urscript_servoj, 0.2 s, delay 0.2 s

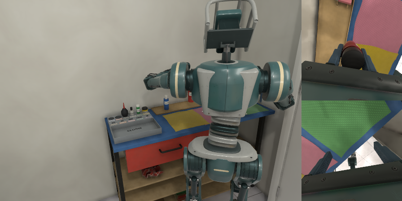R joints 48 23 -31 82 42 -115 28, 530 -221 102, 0 0 -100, 0 -100 0, 110. L joints 67 43 -63 92 77 -86 -13, 533 195 146, 15 -22 -97, -83 -55 0, 45. Torso joints 386. Base. Camera -948 68 685, 89 27 -37, 27 -96 -6
servoj([0.8359, 0.3950, -0.5438, 1.4385, 0.7280, -1.9992, 0.4836]) # right
rq_move(0) # right
servoj([1.1691, 0.7526, -1.1015, 1.6003, 1.3392, -1.4991, -0.2301]) # left
rq_move(152) # left
set_torso([0.386])
set_base([0.000, 0.000, 0.0000])

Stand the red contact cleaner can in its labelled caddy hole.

servoj([0.8353, 0.3951, -0.5445, 1.4391, 0.7272, -1.9985, 0.4839]) # right
servoj([1.0778, 1.0550, -1.0527, 1.8623, 1.4354, -1.4598, -0.2539]) # left
rq_move(163) # left
set_base([0.000, 0.000, 0.0001])
